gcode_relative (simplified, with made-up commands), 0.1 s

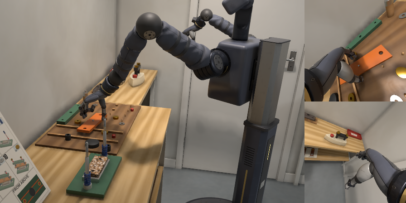R 539 -325 279, 0 0 -100, 100 1 0, 96, tips 15 -12 123, 21 106 124, 4 106 125, -13 107 122, -28 104 102. L 461 501 53, -2 6 -100, -88 -48 -1, 71, tips 15 -3 125, 24 -89 125, 6 -90 125, -10 -40 66, -21 -39 59. Base. Camera -587 1397 621, 59 -74 -33, -77 -64 6

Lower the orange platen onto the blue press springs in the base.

T2 G91 G1 X0.7 Y0.4 Z-5.2
